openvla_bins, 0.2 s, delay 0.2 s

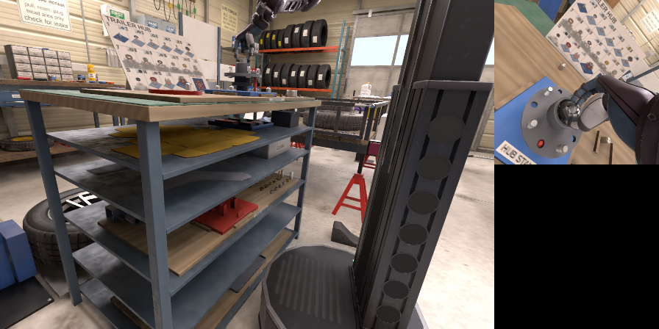R -14 -389 850, -5 95 30, -89 -18 42, 27, tips 10 19 104, 20 58 105, 5 58 104, -8 36 47, -18 35 43. Base. Camera 891, 5 -95 -30

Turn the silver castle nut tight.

128 128 128 128 132 129 130 128 128 128 128 128 128 128 128 128 128 127 131 128 128 129 128 128 128
